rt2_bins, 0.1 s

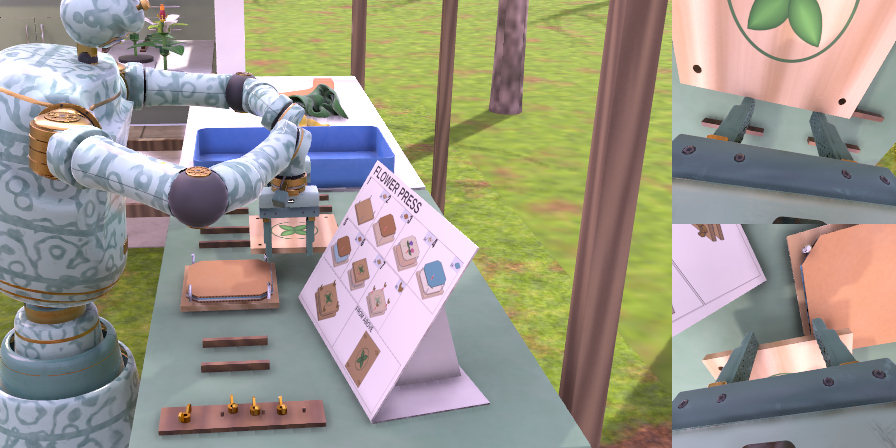R 496 -191 82, 1 0 -100, -100 -2 -1, 66. L 494 9 82, 0 0 -100, -100 -2 0, 66. Base. Camera 428 -1709 735, 10 93 -37, 100 -10 2

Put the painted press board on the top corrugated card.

0 128 128 128 128 128 128 102 128 128 128 128 128 128 102 113 117 128
